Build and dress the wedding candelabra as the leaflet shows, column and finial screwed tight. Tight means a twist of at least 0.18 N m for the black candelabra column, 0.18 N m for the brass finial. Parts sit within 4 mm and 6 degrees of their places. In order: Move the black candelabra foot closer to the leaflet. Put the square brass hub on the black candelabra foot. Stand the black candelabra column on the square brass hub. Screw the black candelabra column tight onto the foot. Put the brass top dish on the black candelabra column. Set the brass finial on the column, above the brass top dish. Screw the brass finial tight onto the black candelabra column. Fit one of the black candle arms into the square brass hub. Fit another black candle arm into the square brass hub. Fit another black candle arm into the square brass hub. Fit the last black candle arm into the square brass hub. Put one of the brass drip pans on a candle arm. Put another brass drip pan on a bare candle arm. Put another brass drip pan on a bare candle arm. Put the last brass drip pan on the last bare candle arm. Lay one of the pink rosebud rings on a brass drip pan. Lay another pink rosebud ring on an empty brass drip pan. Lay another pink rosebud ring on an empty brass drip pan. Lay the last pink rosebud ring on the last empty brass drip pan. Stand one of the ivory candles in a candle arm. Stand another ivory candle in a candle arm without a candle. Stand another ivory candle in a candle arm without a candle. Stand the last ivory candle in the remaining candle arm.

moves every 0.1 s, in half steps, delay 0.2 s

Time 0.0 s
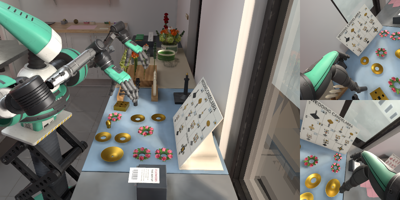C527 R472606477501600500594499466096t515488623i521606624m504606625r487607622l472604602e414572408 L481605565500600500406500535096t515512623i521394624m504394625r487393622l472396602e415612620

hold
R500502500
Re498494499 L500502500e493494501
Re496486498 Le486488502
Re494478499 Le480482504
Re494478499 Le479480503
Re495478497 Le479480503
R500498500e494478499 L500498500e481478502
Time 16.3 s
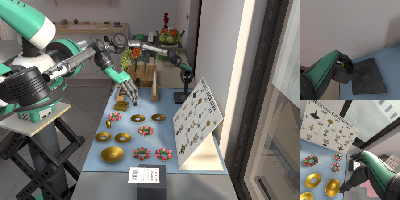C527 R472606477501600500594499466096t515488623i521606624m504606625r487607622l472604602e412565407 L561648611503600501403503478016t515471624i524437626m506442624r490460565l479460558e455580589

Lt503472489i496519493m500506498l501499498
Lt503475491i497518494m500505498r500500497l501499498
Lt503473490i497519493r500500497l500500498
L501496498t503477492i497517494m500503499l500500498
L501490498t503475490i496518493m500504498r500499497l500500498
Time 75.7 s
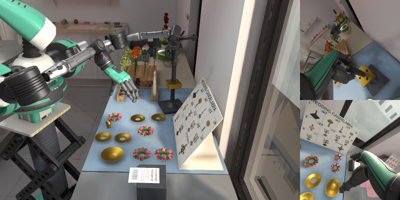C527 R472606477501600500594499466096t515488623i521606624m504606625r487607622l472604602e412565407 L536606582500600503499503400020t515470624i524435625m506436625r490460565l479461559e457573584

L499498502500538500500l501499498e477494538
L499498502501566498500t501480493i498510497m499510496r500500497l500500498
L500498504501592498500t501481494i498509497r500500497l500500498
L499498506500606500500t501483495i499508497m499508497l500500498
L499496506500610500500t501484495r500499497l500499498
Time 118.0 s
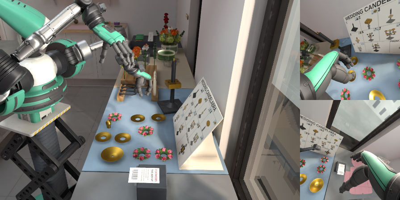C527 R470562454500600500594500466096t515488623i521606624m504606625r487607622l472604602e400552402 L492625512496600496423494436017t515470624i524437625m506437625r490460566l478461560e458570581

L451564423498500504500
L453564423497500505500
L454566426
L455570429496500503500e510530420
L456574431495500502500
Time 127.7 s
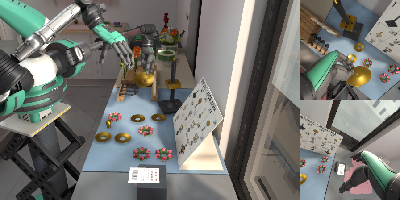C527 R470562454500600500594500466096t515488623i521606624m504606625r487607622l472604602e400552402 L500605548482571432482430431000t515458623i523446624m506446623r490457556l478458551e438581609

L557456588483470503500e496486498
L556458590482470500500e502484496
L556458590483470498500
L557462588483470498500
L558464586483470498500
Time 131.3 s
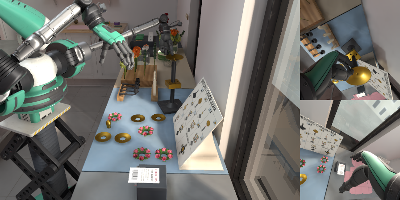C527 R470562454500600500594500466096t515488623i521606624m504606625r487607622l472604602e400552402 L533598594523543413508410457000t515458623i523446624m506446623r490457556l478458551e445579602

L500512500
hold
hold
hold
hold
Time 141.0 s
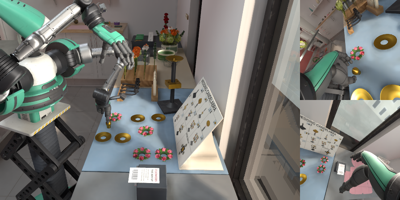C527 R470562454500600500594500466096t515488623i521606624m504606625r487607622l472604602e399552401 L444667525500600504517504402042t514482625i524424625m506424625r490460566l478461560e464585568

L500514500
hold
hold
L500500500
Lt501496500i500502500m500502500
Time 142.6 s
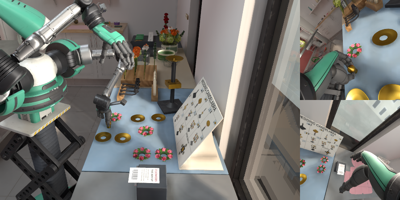C527 R470562454500600500594500466096t515488623i521606624m504606625r487607622l472604602e400552402 L444672525500600503517503402021t515470624i524433625m506434625r490460563l479461557e465586567

Li498519494r500500497l500500498
L500496500t503470488i498518494m499515494l500500498
L500484500t503471488r500499497l500499498
L509472500500496496500t503472489i497516495m499514495l500499498
L538464501499484484500t503474490m499513495r500499498l500499498
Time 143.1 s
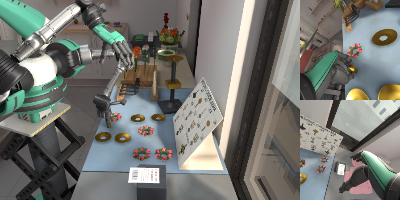C527 R470562454500600500594500466096t515488623i521606624m504606625r487607622l472604602e400552402 L444671525500600503517503402021t515470624i525433625m506434625r490460559l479460553e465586567

L566462501499470470500i497515495r500499498
L588454503499460462500t503475491l500499499
L593450506499456457500t503476491m500512495r500499499e490464520
L593444510497452456500r500498499
L590438513497452456500
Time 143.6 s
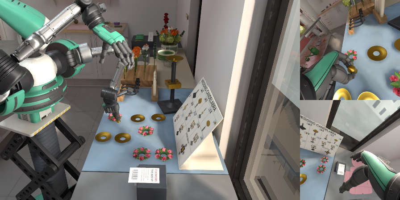C527 R470562454500600500594500466096t515488623i521606624m504606625r487607622l472604602e400552402 L459662525521598505539496408021t515470624i524433625m505434625r490459556l478459551e463581571

L583434516495450455500t503474490m500512495
L580432519495450455500
L575432524495448455500
L570430525492448456500
L563430526492448458500e485472517
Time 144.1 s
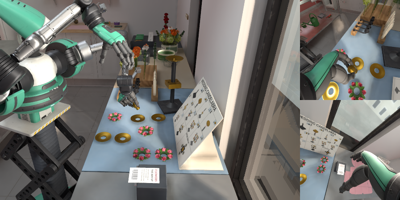C527 R470562454500600500594500466096t515488623i521606624m504606625r487607622l472604602e400552401 L483645530552583519569472433021t515470624i524433625m506434625r490457556l478459551e460574577

L557430528491448460500
L551430532491448460500
L546432534491448460500
L541434534491446460500
L536436535490446462500
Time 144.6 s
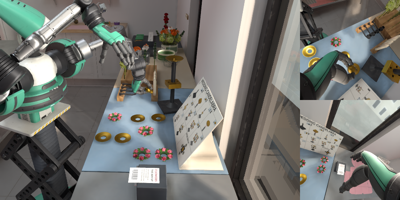C527 R470562454500600500594500466096t515488623i521606624m504606625r487607622l472604602e400552401 L499626539565564542576441473021t515470624i524433625m506434625r490457556l478459551e456568582

L532436536489446463500
L527440536489446463500e488486512
L524442534489444463500e486482511
L521446535488444465500
L519448534488444465500
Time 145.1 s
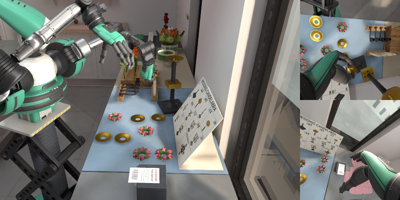C527 R470562454500600500594500466096t515488623i521606624m504606625r487607622l472604602e400552401 L508610549556548567555417513021t515470624i524433625m506434625r490457556l478459551e453565586

L515452534488446465500
L513454533488444465500
L511458532485444466500
L510462529486444469500t503473490i498516495m500513494e489490508
L508464529486444469500e490488506
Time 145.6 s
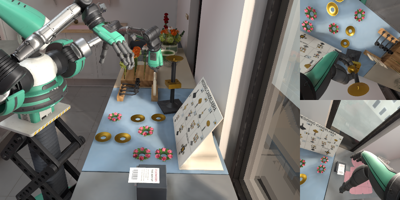C527 R470562454500600500594500466096t515488623i521606624m504606625r487607622l472604602e400552402 L511597559531543585513410541021t515470624i524433625m506434625r490457556l478459551e451563589

L509466527487442467500e491488505
L508470524487442467500
L509474522488442470500
L509476522488444470500
L509478522488442470500
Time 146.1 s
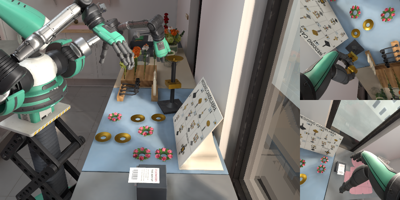C527 R470562454500600500594500466096t515488623i521606624m504606625r487607622l472604602e400552402 L512589566498550587464419546021t515470624i524434625m506434625r490457556l478459551e448560590

L510480520486442469500
L511482519486442469500
L512486517488442470500
L514488518490442471500e496492498
L514488516490442471500
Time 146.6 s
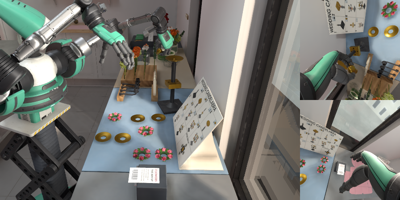C527 R470562454500600500594500466096t515488623i521606624m504606625r487607622l472604602e400552402 L514584571472564572425439525021t515470624i524434625m506434625r490457556l478459551e448560591

L517490515488442470500
L518492513488442470500
L520494514490440471500
L522496515493440470500
L524498514493442470500
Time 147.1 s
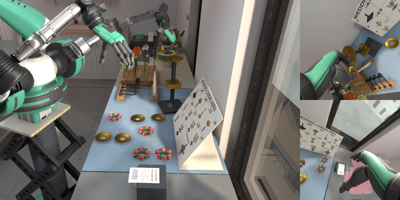C527 R470562454500600500594500466096t515488623i521606624m504606625r487607622l472604602e400552402 L518583574459581542409465479021t515470624i524434625m506434624r490457556l478459551e448560590

L524498514493442468500t503474490i497515495m499512495e503496495
L524498514493442468500e501494494
L526500515494442466500
L528502516494442466500t503473490i498516495m500513495
L528504516495442464500
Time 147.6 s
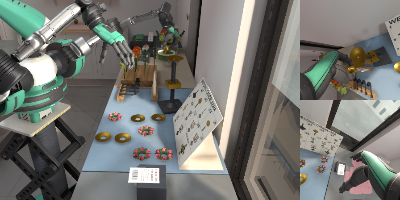C527 R470562454500600500594500466096t515488623i521606624m504606625r487607622l472604602e400552402 L525583577467592519422484440021t515470624i524433625m505434624r490457556l478459551e449559589

L530504517497442465500
L528506516497444465500
L526504515498450468500
L521504512500458473500e503498490
L512502508502476483500
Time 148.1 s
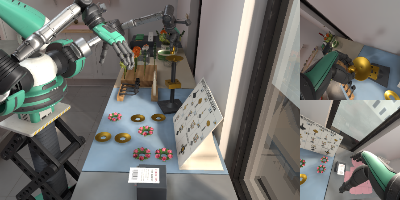C527 R470562454500600500594500466096t515488623i521606624m504606625r487607622l472604602e400552402 L533585581492600504459501409021t515470624i525434625m506434625r490457556l478459551e451561587

L504500502
hold
L500498500500500500500
hold
hold
hold
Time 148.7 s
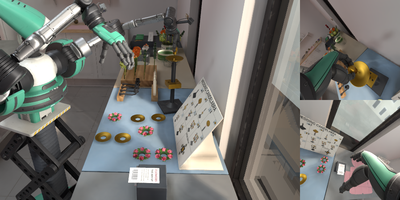C527 R470562454500600500594500466096t515488623i521606624m504606625r487607622l472604602e400552402 L536585582502600504474504404021t515470624i525434625m506434625r490457556l478459551e452561586

L497514501498500499500t503474490i497515495m500512495
L496530500
L496534503
L497528501
L500520500
L500514500
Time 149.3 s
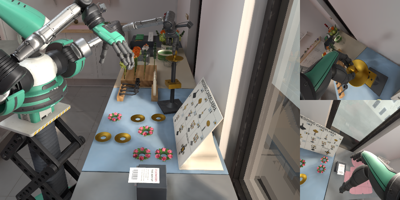C527 R470562454500600500594500466096t515488623i521606624m504606625r487607622l472604602e400552402 L535591582502600503474504404021t515470624i524434625m506434625r490457556l478459551e451563588

L500506500
L498502499
Lt504472490i498516495m500513495
hold
hold
L500500500500520500500t503478492i498513496m499511496r499500500
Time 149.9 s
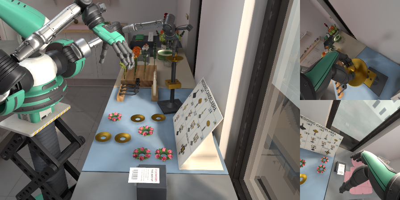C527 R470562454500600500594500466096t515488623i521606624m504606625r487607622l472604602e400552402 L535594582502600503474504404021t515471624i524434625m506434625r490457556l478459551e451564589

L499500502500546500500t502482494i498511497m499509497
L500502504498578499500t502485496i498509498m500507498
L500504504498600499500t501487497i499508498m500506498e444532577
L498504504501612498500t501487497i499508498m500505498
L499504502500616500500t501488497i499507498m500504498
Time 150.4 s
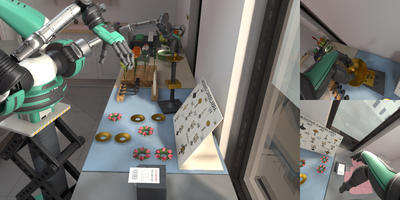C527 R470562454500600500594500466096t515488623i521606624m504606625r487607622l472604602e400552402 L535594582503600502431503428022t516472624i524434625m506435625r490457556l478459551e443569601

L501504503500616500500t500489497
L501504503500616500500
L502502501498618499500t500488497
L502502501497618501500t501485496i499509498m500506498
L503502499498614499500t501483495i499510497m500507497e535478466
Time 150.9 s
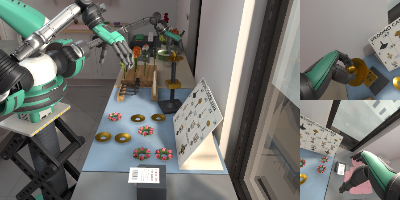C527 R470562454500600500594500466096t515488623i521606624m504606625r487607622l472604602e400552401 L535594583503600499403503522023t515471624i524433625m506434624r490457556l478459551e435577610

L501502498498608499500
L501502498498590499500m500507498
L502502496498568499500
L500502496500540500500
hold
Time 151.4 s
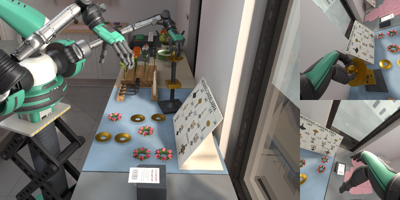C527 R470562454500600500594500466096t515488623i521606624m504606625r487607622l472604602e400552402 L536594583501600496452504588022t515471624i525434625m506434624r490457556l478459551e449571596

L499502497
hold
Lt502485496i498507498m500506498
L499502497500498500500t501494498i499503499m500502499
L499502497500496500500t500501500i500499500m500499500
L500502500502482501500t500501500
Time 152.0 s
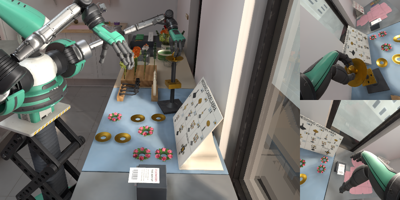C527 R470562454500600500594500466096t515488623i521606624m504606625r487607622l472604602e400552402 L536594583501600496458504591023t514473624i524435625m506435624r490457556l478459551e451571593

L500502500502462501500t500501500i501498500m500498500
L498500499500434500500t501501500i500497500m500497500
L497498501500410500500t501504500i500495500m500495500
L497498501500396500500t501506500i499495501m500495501r500501502l500501504
L499498497501394498500t501504500r500502506l500501503e458512535
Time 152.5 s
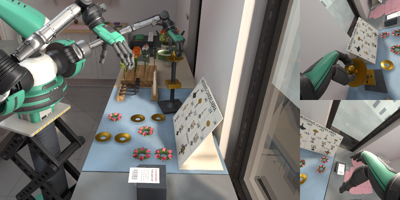C527 R470562454500600500594500466096t515488623i521606624m504606625r487607622l472604602e400552401 L536595583502600497430503571029t514475624i525432625m506432624r490457556l478459551e444573602

L498498495501394498500r500501504l501502506
L500498496500392500500i500499500m501499500r501503504
L502500496500392500500r501502504l500500503
L502500496500392500500l500500502e533464465
L502500496502392501500r500500502
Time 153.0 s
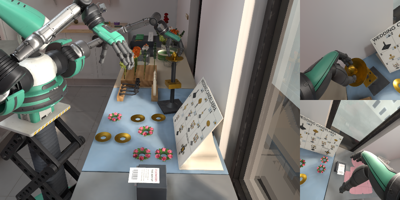C527 R470562454500600500594500466096t515488623i521606624m504606625r487607622l472604602e400552402 L535594582504600500401504485038t515480624i524427626m506427625r490460562l478461557e435576610

L501498498501392503500r499499502l501501502
L502502496501392503500e560456418
L500502496501394503500
L500500496501412503500
L500502496501434503500
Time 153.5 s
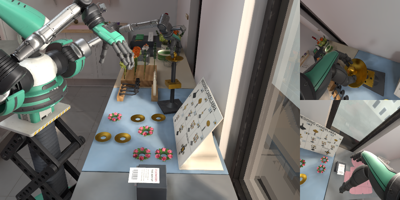C527 R470562454500600500594500466096t515488623i521606624m504606625r487607622l472604602e400552402 L536594582503600503455504411038t515480624i524427626m507427625r490460565l479461560e446566597

L499502497499462502500
hold
hold
hold
Lt500498500i500503500m500502500
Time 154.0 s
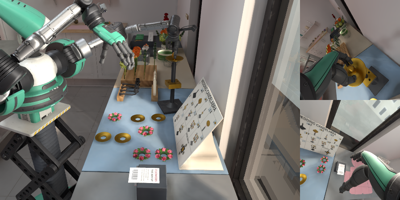C527 R470562454500600500594500466096t515488623i521606624m504606625r487607622l472604602e400552401 L536594582501600503494503400038t515480624i524427626m507427625r490460566l479461560e455564582

L500498500500502500500t500495500i500506500m500505500
L500498500500504500500t500495500
L500500500500504500500t500495500i500506500m500505500
L498500499500504500500t500496500m499500500
L498500499500504500500t500496500i500502500
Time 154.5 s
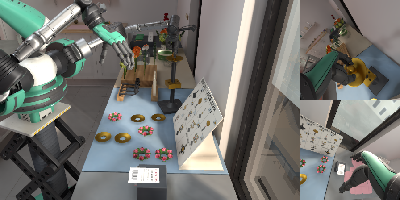C527 R470562454500600500594500466096t515488623i521606624m504606625r487607622l472604602e400552402 L536594582501600503492503400029t515476624i524432626m507431625r490460566l479461560e455564583

L501498498500504500500t500497499i499503499m500503499l500500499
L500498500500508500500t501488496i498508497m500508497r500499498l500499498
L498498499500522500500t502479493i498513496m500512496r500500497l501500497
L498498499500540500500l501499497e475502541
L497498501500568500500t501483495i499511497m500509497r500500497
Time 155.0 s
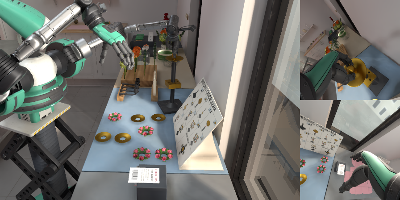C527 R470562454500600500594500466096t515488623i521606624m504606625r487607622l472604602e400552402 L536594582501600503486504401023t516472624i524434625m506433625r490460565l478461559e454564584

L496498503500592500500r500500497l501500498
L496498503500602500500i499509497m500508497l500500498e443530581
L498498504500604500500t501481494i498510497m500509497r500500497l500500498
L498498504498604499500t501479493i498511497l500500498
L498496504499606497500t501476492i498513496m500512496r500499497l500499498
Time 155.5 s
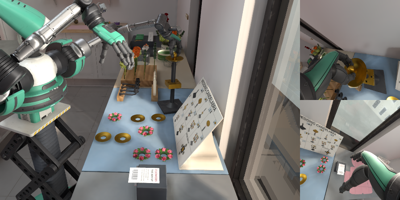C527 R470562454500600500594500466096t515488623i521606624m504606625r487607622l472604602e400552402 L536595582502600503425503434022t516472624i524435625m506434625r490460560l479460555e444568600

L497496505499606497500t501477492m499511496l500499498
L499496506498606499500t501478493i498512496l500499498
L500498504500606500500t501480494i498511497m499510496r500499499
L500498504498606499500t500482495i498510497m500509497l500499499e520486481
L500498504498604499500t500484495m500508497r500499499
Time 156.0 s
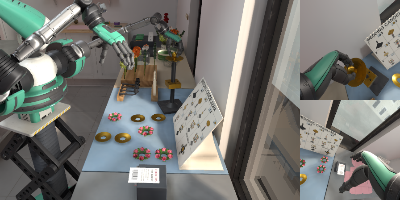C527 R470562454500600500594500466096t515488623i521606624m504606625r487607622l472604602e400552401 L535595582503600500405503531022t516471624i524435625m505434625r490459557l478459552e436577610

L502496505498602499500t499486496i498509498m500507498r500499499
L501498503498584499500t499487497
L501498503498558499500t498488497i499509498m500506498r499499499
L501498503497530501500t498489497i499508498
L499500502499512502500t497490497i499507498m500505498
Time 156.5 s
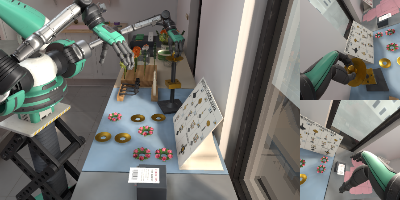C527 R470562454500600500594500466096t515488623i521606624m504606625r487607622l472604602e400552402 L535595583502600497450503587023t517472624i524434626m506434625r490458556l478458551e446572600

Lt497492497i499506498
L499498502t497493498m500504498
Lt498492498
Lt499493499i499505499
L499498502500498500500t499497500i500502500m500501500
L499498502500494500500t500501500i500499500m500499500
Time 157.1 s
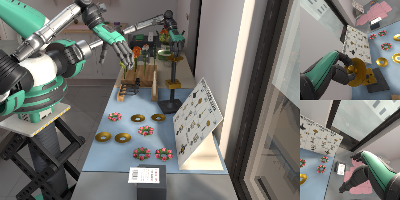C527 R470562454500600500594500466096t515488623i521606624m504606625r487607622l472604602e400552402 L535595583502600497459503591023t516472624i525435626m506433625r489457556l478458551e450571594

L499498502499478502500i500499500m500499500
L499498502499458502500t500502500i500498500m500498500
L496498503500430500500t500502500i500498500m500498500e434516570
L495500502500406500500t500506500i499493500m500495500r500501501l500501501
L494500499500394500500i499493499r500501502l500500503
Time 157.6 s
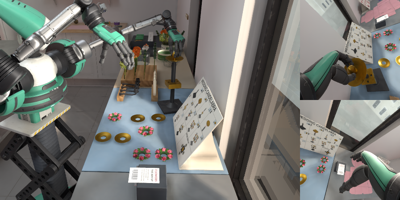C527 R470562454500600500594500466096t515488623i521606624m504606625r487607622l472604602e400552402 L535594583502600497445503584027t516474624i525432626m506431626r489457556l478458551e446572600

L497498496500394500500t499504500i498495499r500502506l500501504
L499498493500394500500i499499500r500501504l502503504
L501500494500392500500i500501500l501502505
L500500496500392500500i500502500r500500502e519474480
L500500496500392500500
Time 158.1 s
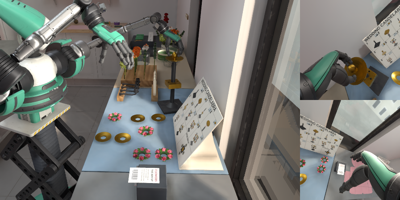C527 R470562454500600500594500466096t515488623i521606624m504606625r487607622l472604602e400552402 L534594583503600500401503510039t515479624i523425625m506427626r490459560l478460555e434577611

L502500496502392501500i500501500r500500502l501500502
L502502496501392503500r500500502e557452430
L504502497501392503500
L502500496501396503500r500500502
L500502496501416503500
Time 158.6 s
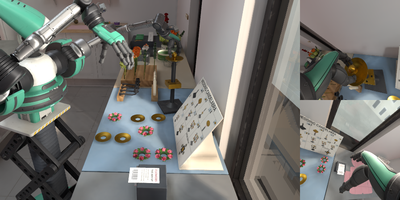C527 R470562454500600500594500466096t515488623i521606624m504606625r487607622l472604602e400552402 L535594582503600502441504419038t515480624i524427625m506426626r490459564l479461559e446566597

L500502496501442503500r500500502e535486433
L499502497499468502500
hold
hold
hold
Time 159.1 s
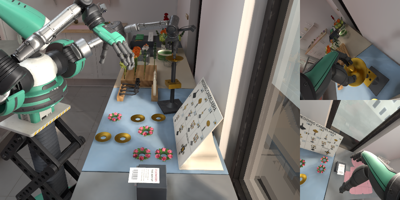C527 R470562454500600500594500466096t515488623i521606624m504606625r487607622l472604602e400552402 L535595582501600504492504400038t515480624i524427625m506426626r490459566l479461560e454563583

L500500500500502500500t500497500i500503500m500503500
L500500500500504500500t500495500i500505500m500506500
L500498500500504500500t500495500i500505500
L500498500500504500500t500495500i500505500m500506500
L500498500500504500500t500496500i500505500m500504500
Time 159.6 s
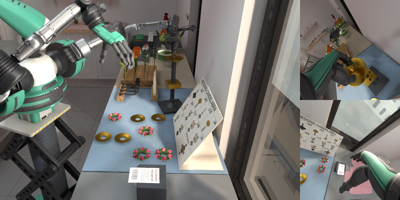C527 R470562454500600500594500466096t515488623i521606624m504606625r487607622l472604602e400552402 L535595582501600503492503400031t515476624i524430625m506430626r490459566l479461560e454563583

L498498499500504500500t500498499i500502499m500502499
L498500499500504500500t501489497i499506498m500506497r500500498l500500498
L498500499500508500500t502479493i498510496m500510495r500500497
L498498499500522500500t502474491i498514496m500513495l501500497
L499496502500540500500t502471489i498516495m500514494r500500497l501499497
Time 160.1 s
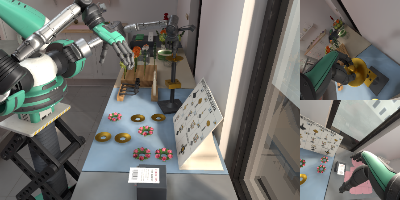C527 R470562454500600500594500466096t515488623i521606624m504606625r487607622l472604602e400552402 L535595582501600503488503401024t516472624i524433625m506434625r490459565l479461559e453563585

L498496504500568500500t502471488m500515494r500500497
L498496504501590498500i498517495l501500498
L498496504501602498500t503473490i498515496m499514495r500500497l500500498e443532581
L499496506501604498500t502475491i498514496m499512495l500500498
L500496504500604500500t502478493i498512497m499510496r500499497l500500498
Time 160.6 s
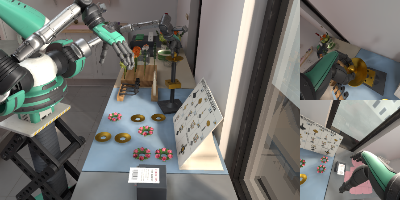C527 R470562454500600500594500466096t515488623i521606624m504606625r487607622l472604602e400552402 L535595582502600503438504422022t515471624i524434625m506435625r490460561l479460555e443568601

L500496504498604499500t501482494i499509497m500508497r500499497l500499498
L500496504498606499500t500486496i499508498m501506498
L500496504498606499500t499488497i499507498m501505498r500499498
L501496503498606499500t499489497r500499499l500499499
L499496502498606499500t499490497m500505498e523484480
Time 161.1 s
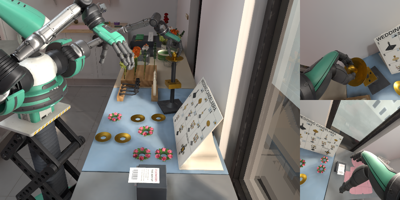C527 R470562454500600500594500466096t515488623i521606624m504606625r487607622l472604602e400552401 L535595583503600501400503494022t516471624i524433625m506435625r490459557l478460552e435576610

L499498502498606499500t499488497m500506498r500499499l500499499
L500496500498602499500t499486496i499509498m500507497
L501496498498584499500t500484495i498511497m500509496
L498498499498560499500t500483495
L498498499498530499500
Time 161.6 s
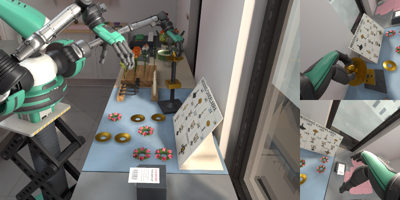C527 R470562454500600500594500466096t515488623i521606624m504606625r487607622l472604602e400552402 L536595583502600498435503576023t516471624i524432625m506434625r490458556l478458551e443573603

L498498499500510500500t500484495
L497496501500502500500
hold
hold
L498496499500498500500t501487496i499508498m500507498
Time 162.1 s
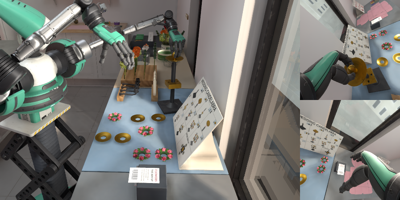C527 R470562454500600500594500466096t515488623i521606624m504606625r487607622l472604602e400552402 L536595583502600497458504591023t515471624i524433625m506434625r490457556l478458551e450571594

L498496499500494500500t500496499i500503499m500502499
L497496501500478500500t500501500i500499500m500499500
L496496500500458500500t500501500i500498500m500499500
L495496502500430500500t500501500i499498500m500498500e439516570
L495498502500408500500t501502500i500497500m500498500
